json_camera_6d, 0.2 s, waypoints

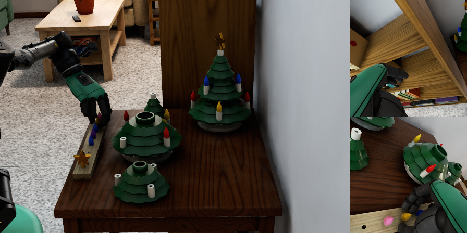R -208 11 1362, 4 90 43, 77 24 -59, 22, tips 15 28 124, 24 66 125, 7 66 125, -10 41 66, -21 39 60. L -211 -348 1447, 3 91 42, -93 17 -32, 96, tips 15 12 123, 21 -106 124, 4 -106 125, -13 -107 122, -28 -104 102. Camera 605, -3 -91 -42
{"right": {"position": [-0.208, 0.011, 1.362], "rotation": [0.635, -0.353, 0.687, 0.772, 0.244, -0.588], "gripper": 0.022, "thumb": [0.015, 0.028, 0.124], "index": [0.024, 0.066, 0.125], "middle": [0.007, 0.066, 0.125], "ring": [-0.010, 0.041, 0.066], "little": [-0.021, 0.039, 0.060]}, "left": {"position": [-0.211, -0.348, 1.447], "rotation": [0.360, 0.381, -0.852, -0.933, 0.174, -0.316], "gripper": 0.096, "thumb": [0.015, 0.012, 0.123], "index": [0.021, -0.106, 0.124], "middle": [0.004, -0.106, 0.125], "ring": [-0.013, -0.107, 0.122], "little": [-0.028, -0.104, 0.102]}}

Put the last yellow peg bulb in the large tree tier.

{"right": {"position": [-0.208, 0.011, 1.362], "rotation": [0.635, -0.352, 0.687, 0.771, 0.244, -0.588], "gripper": 0.017, "thumb": [0.015, 0.032, 0.124], "index": [0.023, 0.062, 0.125], "middle": [0.007, 0.062, 0.125], "ring": [-0.010, 0.041, 0.065], "little": [-0.021, 0.039, 0.060]}, "left": {"position": [-0.210, -0.348, 1.447], "rotation": [0.360, 0.381, -0.852, -0.933, 0.175, -0.316], "gripper": 0.096, "thumb": [0.015, 0.012, 0.123], "index": [0.021, -0.106, 0.124], "middle": [0.004, -0.106, 0.125], "ring": [-0.013, -0.107, 0.122], "little": [-0.028, -0.104, 0.102]}}
